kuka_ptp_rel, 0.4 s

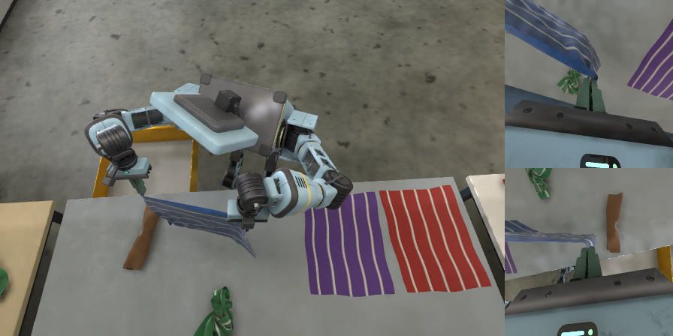R joints 152 33 -70 86 103 -111 39, 520 -174 1170, 28 13 -95, 35 -94 -2, 2. L joints 155 33 -75 81 108 -113 -102, 518 190 1166, 18 -10 -98, -36 92 -16, 2. Torso joints 297. Base. Camera 707 327 2000, -41 -20 -89, -34 94 -5

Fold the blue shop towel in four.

R: PTP_REL {A1 -1.17, A2 0.91, A3 2.01, A4 3.18, A5 0.93, A6 -1.11, A7 -12.77}
R: GRIP(0.0)
L: PTP_REL {A1 1.20, A2 1.61, A3 -1.69, A4 3.30, A5 2.52, A6 0.83, A7 16.92}
L: GRIP(0.0)
